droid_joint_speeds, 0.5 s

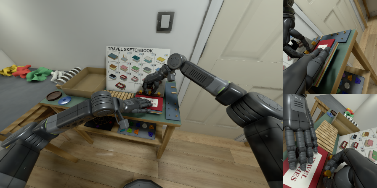R joints 94 22 -73 70 102 -69 -36, 597 -13 881, 0 4 -100, 18 98 4, 15, tips 15 32 124, 24 61 126, 6 61 125, -9 40 66, -22 39 59. L joints 66 41 -57 126 54 -72 26, 453 55 832, 9 -8 -99, -67 73 -12, 30, tips 56 -104 75, 27 -143 96, 4 -153 102, -18 -145 98, -40 -123 85. Torso joints 173. Base. Head 4 33. Camera 171 6 1258, 73 6 -68, 7 -100 -1

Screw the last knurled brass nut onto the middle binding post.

[0.04, 0.22, -0.17, 0.65, -0.82, 0.37, 1.80, 1.00, 0.003, 0.019, -0.005, -0.001, -0.009, -0.003, 0.000, -0.008, -0.003, 0.000, 0.000, -0.005, 0.002, 0.002, -0.005, 0.00, 0.00, 0.00, 0.00, 0.00, 0.00, 0.00, 0.85, 0.000, 0.000, 0.000, 0.000, 0.000, 0.000, 0.000, 0.000, 0.000, 0.000, 0.000, 0.000, 0.000, 0.000, 0.000, 0.000, 0.000, 0.000, 0.000, 0.00, 0.00]
